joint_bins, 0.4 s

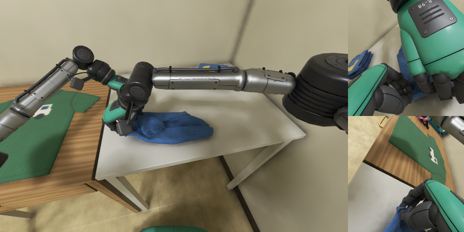R joints 103 13 -94 97 82 -52 -1, 446 159 50, 12 -7 -99, 8 100 -6, 0, tips 15 43 123, 21 56 126, 4 54 125, -13 51 122, -27 52 109. L joints 69 42 -46 85 100 -84 -55, 544 143 50, -6 -9 -99, -2 100 -9, 0, tips 17 -43 122, 22 -58 126, 4 -53 123, -13 -52 122, -28 -54 110. Torso joints 166. Base. Head 0 34. Camera 186 0 405, 67 0 -74, 0 -100 0

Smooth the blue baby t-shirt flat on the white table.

138 129 136 129 140 119 126 0 128 128 128 128 128 128 128 128 128 128 128 128 128 128 128 137 128 132 130 131 119 136 0 128 128 128 128 129 128 129 129 129 128 129 128 128 128 128 127 128 128 128 128 128
